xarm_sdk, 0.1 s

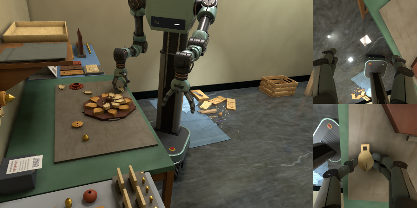R 330 -236 33, 0 0 -100, 76 -65 0, 30, tips 0 -23 145, 12 24 146, -12 24 146. L 656 237 160, 0 0 -100, 0 -100 0, 126, tips 0 75 145, 12 -74 147, -12 -74 147. Base. Camera 1688 456 720, -84 -27 -47, -33 94 5
right.set_servo_cartesian([330.4, -236.2, 33.3, 179.8, 0.1, 49.3])
right.set_gripper_position(205)
right.move_thumb(0.0, -23.4, 145.0)
right.move_index(11.5, 24.2, 146.2)
right.move_middle(-11.5, 23.9, 146.5)
left.set_servo_cartesian([655.9, 237.1, 160.1, -179.9, 0.1, 0.0])
left.set_gripper_position(850)
left.move_thumb(0.0, 75.1, 145.4)
left.move_index(11.5, -74.1, 146.5)
left.move_middle(-11.5, -74.1, 146.5)
base.move(0.0, 0.0, 0.0)

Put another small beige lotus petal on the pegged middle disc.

right.set_servo_cartesian([344.9, -237.2, 50.5, 179.8, 0.1, 50.3])
right.set_gripper_position(102)
right.move_thumb(0.0, -8.9, 140.3)
right.move_index(11.5, 12.3, 143.3)
right.move_middle(-11.5, 10.9, 142.5)
left.set_servo_cartesian([655.8, 237.3, 160.4, -179.9, 0.2, 0.0])
base.move(0.3, 0.1, 0.0)
